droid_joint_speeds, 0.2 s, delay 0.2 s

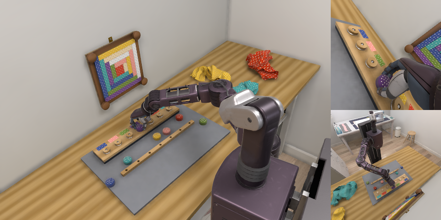R joints 87 50 -97 78 73 -44 26, 627 -255 49, 2 0 -100, 98 17 2, 30, tips 12 17 104, 20 59 105, 5 60 105, -8 35 48, -18 34 43. Torso joints 597. Base. Camera -37 399 881, 47 -62 -63, -83 -55 -9

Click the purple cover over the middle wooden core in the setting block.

[0.05, 0.02, 0.03, 0.05, 0.01, -0.08, 0.03, 0.79, -0.005, -0.098, 0.022, 0.006, 0.049, 0.013, 0.000, 0.049, 0.013, 0.000, 0.000, 0.000, 0.000, 0.000, 0.000, 0.000, 0.000, 0.000, 0.00]
